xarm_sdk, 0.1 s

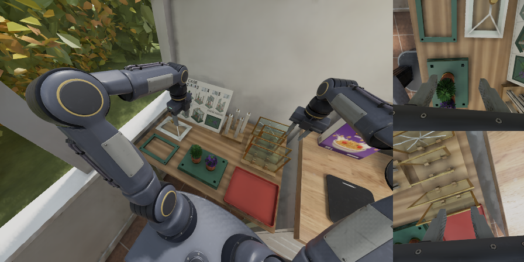R 559 -172 282, 0 0 -100, -24 -97 0, 40. L 402 318 285, 0 0 -100, 99 -12 0, 68. Base. Camera 40 37 740, 56 30 -77, 48 -88 0
right.set_servo_cartesian([558.7, -171.9, 281.6, 179.9, 0.1, -13.7])
right.set_gripper_position(306)
left.set_servo_cartesian([401.9, 317.8, 285.4, 179.8, 0.1, 83.2])
left.set_gripper_position(529)
base.move(0.0, 0.0, 0.0)

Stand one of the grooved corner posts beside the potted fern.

right.set_servo_cartesian([558.3, -172.7, 281.7, 179.9, 0.1, -13.7])
left.set_servo_cartesian([401.6, 316.9, 285.7, 179.8, 0.1, 83.2])
base.move(0.9, 1.4, 0.3)
